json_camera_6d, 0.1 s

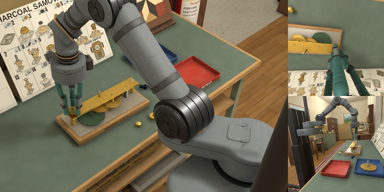R -225 40 1294, -5 74 67, 1 68 -74, 26. Base. Camera 1017, 5 -74 -67
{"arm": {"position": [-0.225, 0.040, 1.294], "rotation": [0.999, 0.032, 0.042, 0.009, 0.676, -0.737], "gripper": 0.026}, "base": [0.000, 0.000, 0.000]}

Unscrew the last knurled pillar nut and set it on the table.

{"arm": {"position": [-0.225, 0.040, 1.294], "rotation": [0.860, -0.311, 0.404, 0.507, 0.602, -0.617], "gripper": 0.019}, "base": [0.000, 0.000, 0.000]}
